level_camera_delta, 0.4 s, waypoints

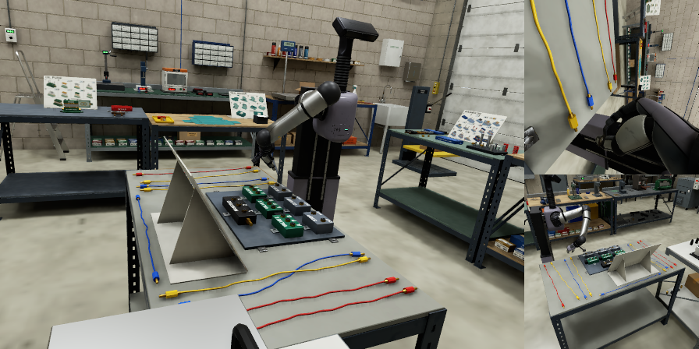R 77 420 1529, 53 81 25, -43 0 90, 11, tips 12 23 105, 13 56 105, 5 37 62, -8 34 55. Base. Camera 503, 2 29 96, 100 -8 0

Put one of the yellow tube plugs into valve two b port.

R499572504500504500501t500499500i499500501m500500500r500500500
